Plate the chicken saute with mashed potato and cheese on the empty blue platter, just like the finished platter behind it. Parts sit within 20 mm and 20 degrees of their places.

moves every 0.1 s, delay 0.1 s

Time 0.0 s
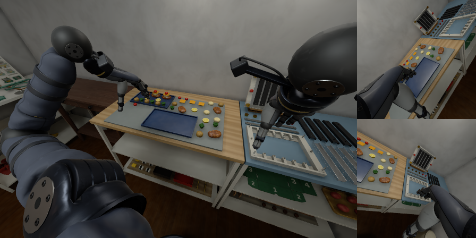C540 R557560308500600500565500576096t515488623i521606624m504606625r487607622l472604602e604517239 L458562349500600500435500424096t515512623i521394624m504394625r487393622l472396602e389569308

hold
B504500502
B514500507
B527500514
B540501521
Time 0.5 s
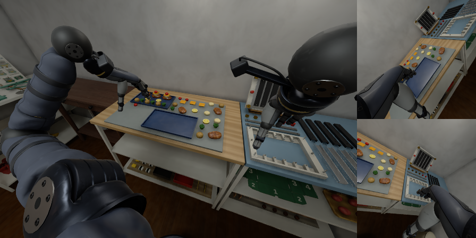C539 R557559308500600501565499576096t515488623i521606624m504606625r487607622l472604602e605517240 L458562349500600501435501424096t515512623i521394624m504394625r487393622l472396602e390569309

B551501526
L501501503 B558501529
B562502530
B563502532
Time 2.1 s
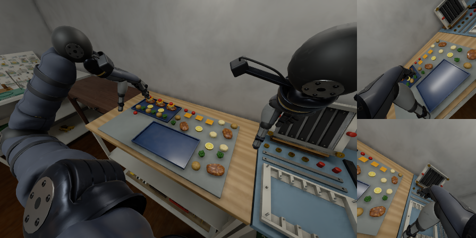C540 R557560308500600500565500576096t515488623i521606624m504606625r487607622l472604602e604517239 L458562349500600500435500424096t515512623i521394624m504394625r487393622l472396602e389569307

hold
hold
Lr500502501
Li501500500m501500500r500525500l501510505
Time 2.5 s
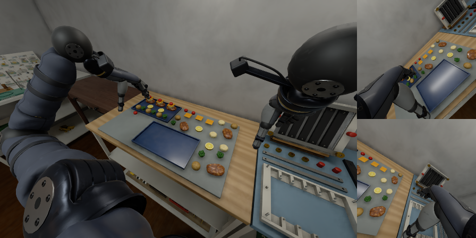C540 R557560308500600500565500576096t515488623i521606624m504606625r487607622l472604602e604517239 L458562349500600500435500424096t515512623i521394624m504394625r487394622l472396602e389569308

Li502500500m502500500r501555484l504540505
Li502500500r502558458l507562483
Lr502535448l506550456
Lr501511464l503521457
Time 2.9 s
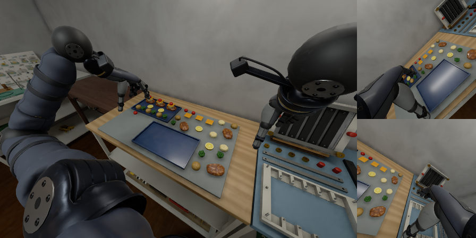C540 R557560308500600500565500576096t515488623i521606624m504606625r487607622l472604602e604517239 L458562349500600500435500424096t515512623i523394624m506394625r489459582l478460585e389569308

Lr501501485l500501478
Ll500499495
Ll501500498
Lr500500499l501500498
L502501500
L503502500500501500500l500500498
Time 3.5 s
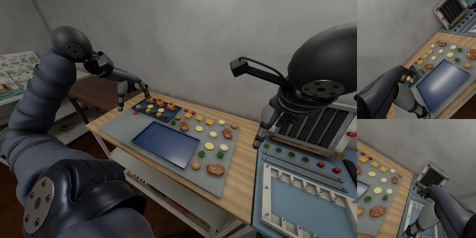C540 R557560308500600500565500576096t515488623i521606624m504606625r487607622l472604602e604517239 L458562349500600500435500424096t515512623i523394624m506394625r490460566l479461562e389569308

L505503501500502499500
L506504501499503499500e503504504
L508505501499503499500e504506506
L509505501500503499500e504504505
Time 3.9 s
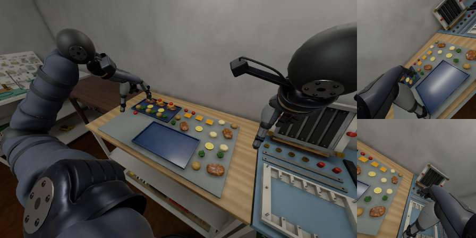C540 R557560308500600500565500576096t515488623i521606624m504606625r487607622l472604602e604517239 L460564349501600499433500426096t515512623i523394624m506394625r490460566l479461560e390570309

L511506501500504499500e503504504
L513506501499504499500e504502506
L514507501499505498500e505504506
L515508501500505498500e504505505
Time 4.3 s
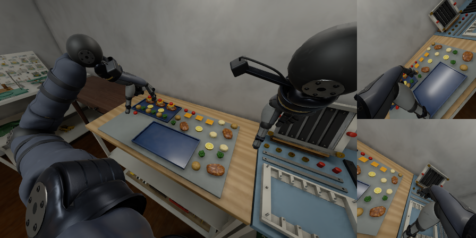C540 R557560308500600500565500576096t515488623i521606624m504606625r487607622l472604602e604517239 L466566350502600498429500430096t515512623i523394624m506394625r490460566l479461560e392571311

L517509500500506498500e506505507
L518509500499507499500e508505510
L519508499499507498500e508503509
L521509499500507498500e508503509
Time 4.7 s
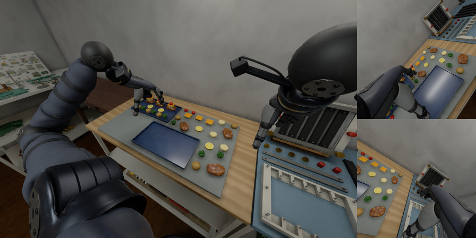C540 R557560308500600500565500576096t515488623i521606624m504606625r487607622l472604602e604517239 L473570350504600497422501437096t515512623i523394624m506394625r490460566l479461560e395573315

L522510497500507499500e508503510
L522510497500508499500e507502509
L522510496500508498500e509503509
L522510496500508498500e507503508
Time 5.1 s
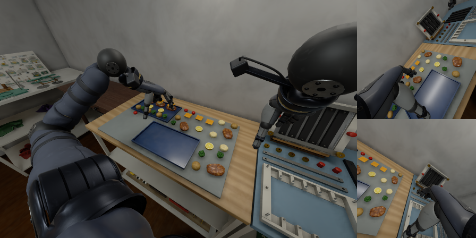C540 R557560308500600500565500576096t515488623i521606624m504606625r487607622l472604602e604517239 L482575349506600496416503446096t515512623i523394624m506394625r490460566l479461560e398574319

L523510495500508499500e508501510
L523510494501508499500e509500510
L522509493501509499500e510500510
L521510492501509500500e507499509
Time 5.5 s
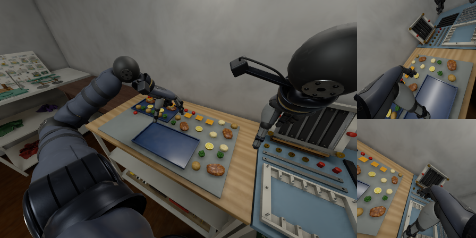C540 R557560308500600500565500576096t515488623i521606624m504606625r487607622l472604602e604517239 L492579347507600496410504457096t515512623i523394624m506394625r490460566l479461560e401573323

L520511492501508500500e508498509
L519511492501508500500e509498509
L518511492501508500500e508497508
L517511492501507500500e506496507
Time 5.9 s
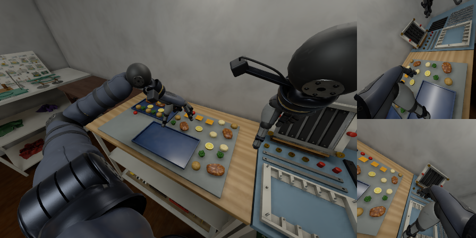C540 R557560308500600500565500576096t515488623i521606624m504606625r487607622l472604602e604517239 L500583344506600497405504468096t515512623i523394624m506394625r490460566l479461560e405571327

L516511491501507500500e507496507
L514511491501507500500e506495506
L513512492501507500500e504493505
L511512493501506501500e504492505
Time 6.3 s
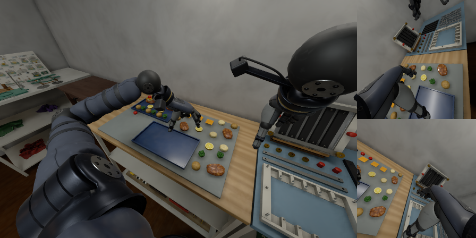C540 R557560308500600500565500576096t515488623i521606624m504606625r487607622l472604602e604517239 L507588340505600498402504479096t515512623i523394624m506394625r490460566l479461560e407569330

L509511493500505501500e502492504
L508511493500505501500e503492504
L506512493501505501500e503493503
L505511494501504500500e501493501
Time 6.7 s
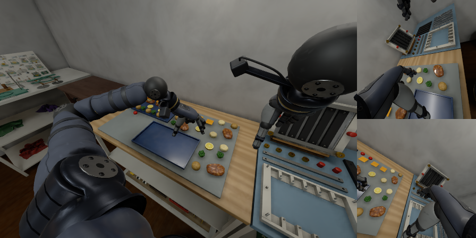C540 R557560308500600500565500576096t515488623i521606624m504606625r487607622l472604602e604517239 L511593337503600498401502487096t515512623i523394624m506394625r490460566l479461560e409566332

L504511494501504500500e501492501
L503511495501504501500e501492502
L502510496500503501500e500494501
L501509496500502501500e501495501
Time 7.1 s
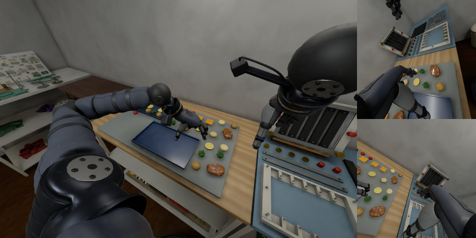C540 R557559308500600500565500576096t515488623i521606624m504606625r487607622l472604602e604517239 L512598335501600500400501493096t515512623i523394624m506394625r490460566l479461560e409563332

L500509496500502501500e499495500
L501508497500502500500e498496500
L500507497500502500500e499494500
L500507497500502500500e499495500
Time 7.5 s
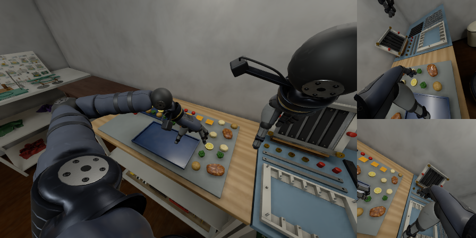C540 R557560308500600500565500576096t515488623i521606624m504606625r487607622l472604602e604517239 L513602334501600500400501496096t515512623i523394624m506394625r490460566l479461560e409561332

L500506498500502500500
L499505498
L499505498
L499504498500501501500
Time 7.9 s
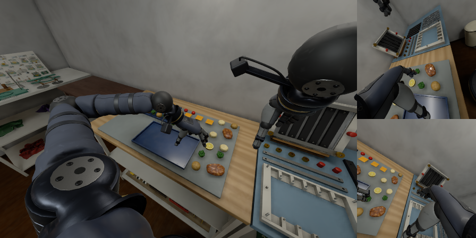C540 R557560308500600500565500576096t515488623i521606624m504606625r487607622l472604602e604517239 L512604333501600500400501498096t515512623i523394624m506394625r490460566l479461560e408561332

L500503498e500497501
L500502499e500496501
L500501500e498497500
hold
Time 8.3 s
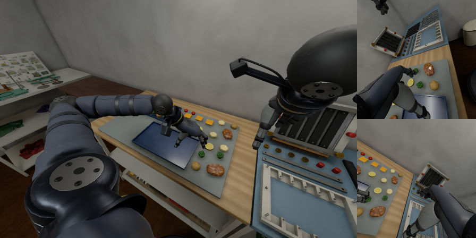C540 R557560308500600500565500576096t515488623i521606624m504606625r487607622l472604602e604517239 L512606332500600500400500499096t515512623i523394624m506394625r490460566l479461560e409560332

hold
hold
R503498491 L504502497t500496501i500507501m500504500
R507496481 L507504494501500500500t500488501i500515501m500512500
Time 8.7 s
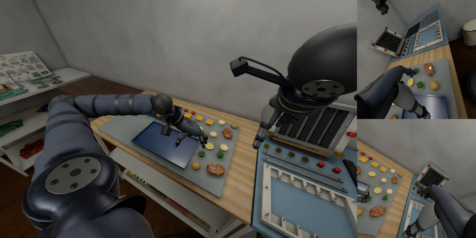C540 R557560308500600500565500576096t515488623i521606624m504606625r487607622l472604602e605517238 L512605332500600500400500499096t515512623i523395624m506394625r490460566l479461560e409560333

R512493469 L510506491i500514500m500512500
R515492460 L510509491t500487500i501511500m500512500
R517490454 L511513491t500488500m500512500
R518489451 L511516492t500494500i500506500m500506500
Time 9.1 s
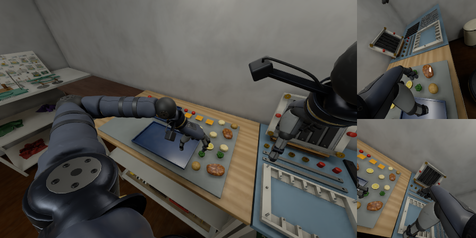C540 R562557294500600500565500576096t515488623i521606624m504606625r487607622l472604602e612517225 L516609329500600500400500499071t515497624i524412625m506409625r490460566l479461560e413562336

R518489449e517501451 L509520493t500495500m500505500
R519489449e514501447 L506523495t500495500i500502500
R518489450e509498441 L504522496t501483499i499507500m500508499r500499498l500500498
R516490453e505501443 L503520497t500496500i500503500m500502500r500499500l500500499
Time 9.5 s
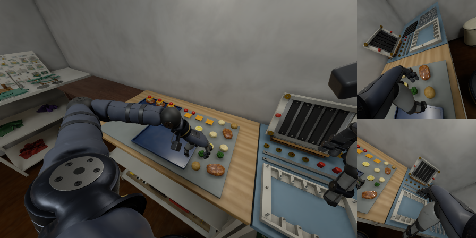C540 R570552272500600501565499576096t515488623i521606624m504606625r487607622l472604602e618517202 L520618327500600500400500499057t515488624i524417625m506416625r490460566l479461560e417565338

R513492462 L502517498t500504500i500499500r500500501
R510494473 L501513499
R506497486 L501508500
hold
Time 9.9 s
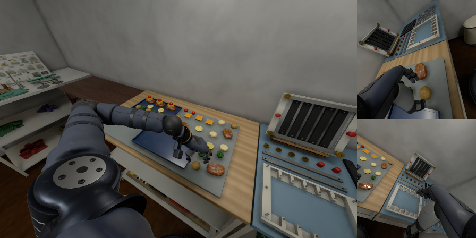C540 R575549258500600501565499576096t515488623i521606624m504606625r487607622l472604602e620520188 L520624326500600500400500499055t515488624i523418625m506418625r490460566l479461559e418568338

hold
hold
L500508500t500495500i500504500m500504500
L500515500i500505500m500505500
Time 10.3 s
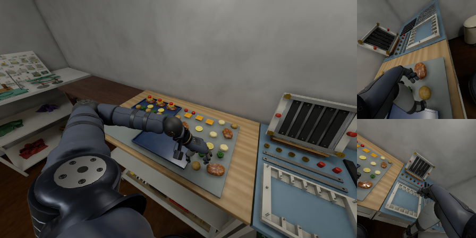C540 R575549257500600500565500576096t515488623i521606624m504606625r487607622l472604602e620520188 L521625326500600501400500499056t515489624i524418625m506418625r490460566l479461559e418568338

L500519500t500495500i500505500m500505500
L499518500t500496500i500505500m500505500
L499514500t500496500i500505500m500505500
L500509500t500496500i500505500m501505500
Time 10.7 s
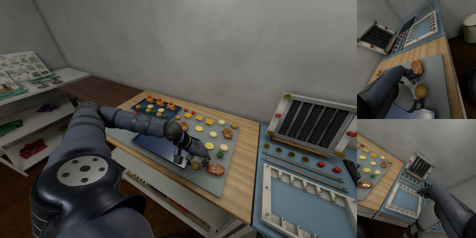C540 R575549257500600500565500576096t515488623i521606624m504606625r487607622l472604602e620520188 L520632326500600500400500499043t516483624i523425625m506425625r490460566l479461559e418570338

Lt499496500i500505500m501505500
Lt499496500i500505500m500505500
Lt500501500i500505500m499500500
Lt500496499i500501499m500502499r500500499
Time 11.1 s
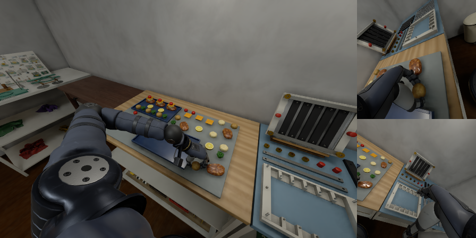C540 R575549257500600500565500576096t515488623i521606624m504606625r487607622l472604602e620520188 L521634326500600500400500499037t515481625i524430626m506429626r490460566l479461559e419571338

Lt501493499i500501499m500503499r500500497l500499498
Lt501493499m500502499l501500497
L500499500m500503499r500500497l501500497
L500493500i500502500r500500497l500499498
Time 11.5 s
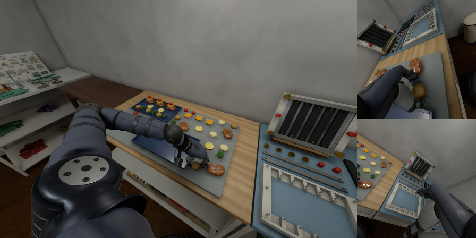C540 R575549257500600500565500576096t515488623i521606624m504606625r487607622l472604602e620520188 L521634326500600500400500499036t515480624i524430625m506429625r490460563l479461557e419571338

L498486501
L490480505
L480478510r500499498l500499499
L469481517499499500500
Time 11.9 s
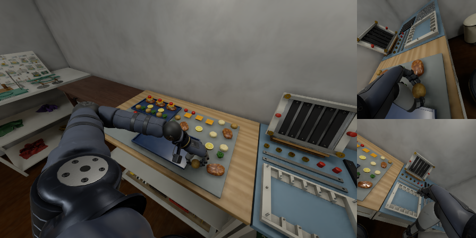C540 R575549257500600500565500576096t515488623i521606624m504606625r487607622l472604602e620520188 L518628327500600501400500499036t516480624i524430625m506429625r490460561l478460555e413566335

L461488521i499503499m500504499
L457494523500498500500t500494499
L456498524
L456500525500499500500
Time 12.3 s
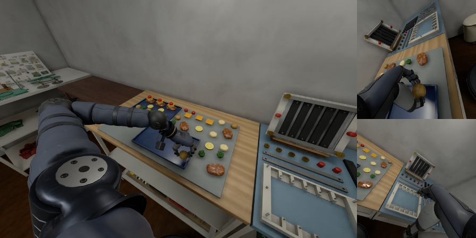C540 R575549257500600500565500576096t515488623i521606624m504606625r487607622l472604602e620520188 L501623336500600500400500497036t516480624i524430625m506429625r490459560l478459554e399557323

L456501524500499500500
L456501524500498500500e481487473
L456501524
L457501524500499500500
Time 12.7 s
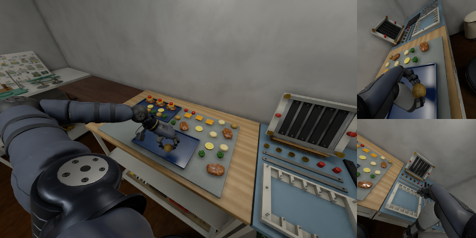C540 R575549257500600500565500576096t515488623i521606624m504606625r487607622l472604602e620520188 L482623347500600500400501494036t515480624i523430625m506429625r490459560l478459554e390550311

L457502524500499500500
L456502524500499500500
L456503524500499501500
L458504523500499501500
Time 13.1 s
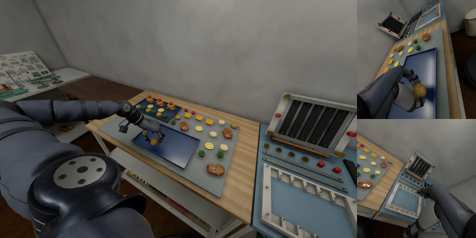C540 R575549257500600500565500576096t515488623i521606624m504606625r487607622l472604602e620520188 L463624357501600500400501492036t515480624i523430625m506429625r490459560l478459554e387548305

L461504521500499500500
L468504517500499500500
L477503513
L488502507500499501500
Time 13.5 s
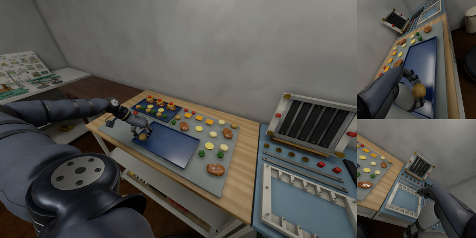C540 R575549257500600500565500576096t515488623i521606624m504606625r487607622l472604602e620520188 L448626365501600500400501491036t515480624i523430625m506429625r490459560l478459554e386549303

L496500503
hold
hold
L500509499
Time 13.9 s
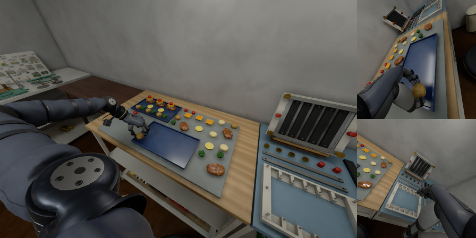C540 R575549257500600500565500576096t515488623i521606624m504606625r487607622l472604602e620520188 L446626366500600500400500490036t515480624i523430625m506429625r490459560l478459554e386549303

L500517499
L501517499
L500511500
hold
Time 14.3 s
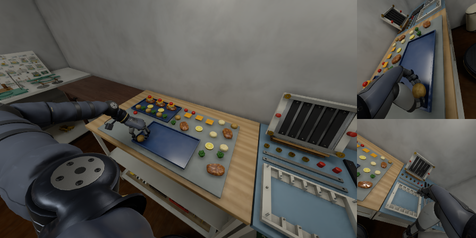C540 R575549257500600500565500576096t515488623i521606624m504606625r487607622l472604602e620520188 L446632366500600500400500490036t515480624i523430625m506429625r490459559l478459554e387550305

hold
hold
L500500500500499500500t500497500i500501500m500502500
L500500500500498500500t500499500i500500501m500501500
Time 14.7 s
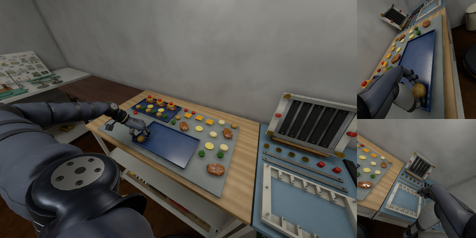C540 R575549257500600500565500576096t515488623i521606624m504606625r487607622l472604602e620520188 L446632366500600500401500490036t515481624i524430625m506429625r490459559l478459554e387550305

Lt500501500i500498500m500498500
Lt500503500i500497500m500497500
L500498500t500504500i500496500m500496500
L500495500t500508500i500491500m500491500r500500502l500500501
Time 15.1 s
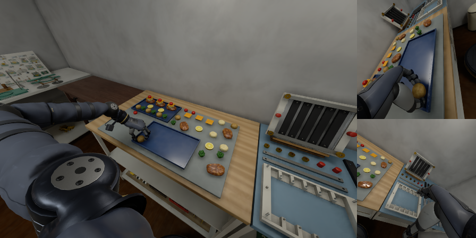C540 R575549257500600500565500576096t515488623i521606624m504606625r487607622l472604602e620520188 L446632366500600500401500488042t515483624i524427625m506426626r490459559l478459554e387550305

L500491500t500506500i500491500m500492500r500501503l500500502
L501488500501499500500r500502503
L504484503500497500500r500501503l500500502e497499494
L508481507500494500500e499500498
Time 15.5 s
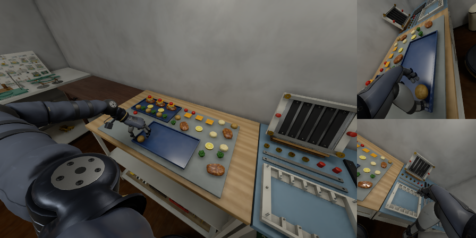C540 R575549257500600500565500576096t515488623i521606624m504606625r487607622l472604602e620520188 L447627366500600500401500486056t515489624i524418625m506418626r490460563l478459556e386549303

L514482513500490500500m500499500r500499503l501502503e502500504
L519485518500486500500
L522490521500484500500
L523493522500483500500
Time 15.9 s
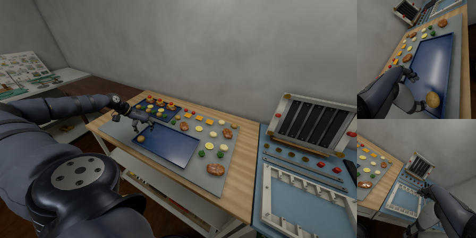C540 R575549257500600500565500576096t515488623i521606624m504606625r487607622l472604602e620520188 L454621374500600500405500468057t515490624i524418625m506417626r491460566l479461559e388549306

L524496523500482500500
L524498523500482500500
L523499523500482500500
L523500523500482500500
